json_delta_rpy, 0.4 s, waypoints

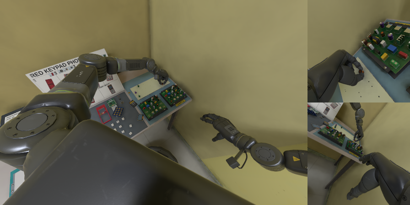R 330 -148 905, 19 23 -95, 63 72 30, 96, tips 15 -12 123, 21 106 124, 4 106 125, -13 107 122, -28 104 102. L 588 213 826, 0 0 -100, -71 70 0, 0, tips 15 -36 124, 19 -56 125, 6 -44 71, -10 -40 64, -21 -39 57. Base. Head 26 57. Camera 60 30 1423, 48 24 -85, 44 -90 -1

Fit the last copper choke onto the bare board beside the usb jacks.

{"right": {"position": {"x": -0.5, "y": -0.3, "z": 0.2}, "rotation": {"roll": -0.1, "pitch": -0.1, "yaw": 0.0}}, "left": {"position": {"x": 0.0, "y": 0.0, "z": 4.0}, "rotation": {"roll": 0.0, "pitch": 0.2, "yaw": 10.0}, "thumb": {"thumb_x": 2.0, "thumb_y": -22.2, "thumb_z": -9.1}, "index": {"index_x": 0.8, "index_y": 21.8, "index_z": -10.1}, "middle": {"middle_x": 0.0, "middle_y": -0.1, "middle_z": -4.9}, "ring": {"ring_x": 0.1, "ring_y": 0.0, "ring_z": -5.0}, "little": {"little_x": 0.2, "little_y": -0.3, "little_z": -3.8}}, "base": {"forward": -0.1, "left": -0.1, "turn_left": 0.0}, "head": {"pan": -0.2, "tilt": -0.1}}
